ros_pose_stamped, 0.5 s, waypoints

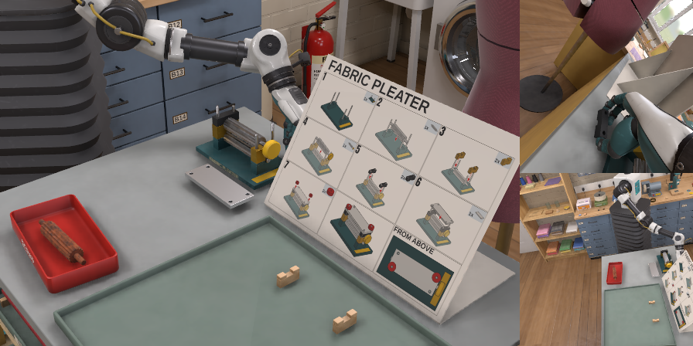R 598 -372 17, -11 -16 -98, 69 -72 4, 38, tips 13 20 124, 26 84 126, 6 62 121, -10 40 61, -21 39 56. Base. Camera 434 -1702 786, 5 85 -52, 100 -6 0
pose: {position: {x: 0.5975, y: -0.3724, z: 0.0167}, orientation: {x: 0.925, y: 0.368, z: -0.081, w: 0.053}}
gripper: {position: 0.0378}
thumb: {thumb_x: 0.0127, thumb_y: 0.0201, thumb_z: 0.1238}
index: {index_x: 0.0255, index_y: 0.0839, index_z: 0.1257}
middle: {middle_x: 0.0060, middle_y: 0.0618, middle_z: 0.1212}
ring: {ring_x: -0.0099, ring_y: 0.0401, ring_z: 0.0613}
little: {little_x: -0.0207, little_y: 0.0393, little_z: 0.0555}
base: {forward: 0.0000, left: 0.0000, turn_left: 0.000}

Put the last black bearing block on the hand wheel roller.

pose: {position: {x: 0.5973, y: -0.3722, z: 0.0753}, orientation: {x: 0.925, y: 0.368, z: -0.081, w: 0.053}}
gripper: {position: 0.0316}
thumb: {thumb_x: 0.0166, thumb_y: 0.0198, thumb_z: 0.1235}
index: {index_x: 0.0227, index_y: 0.0723, index_z: 0.1245}
middle: {middle_x: 0.0060, middle_y: 0.0708, middle_z: 0.1245}
ring: {ring_x: -0.0098, ring_y: 0.0416, ring_z: 0.0576}
little: {little_x: -0.0212, little_y: 0.0405, little_z: 0.0520}
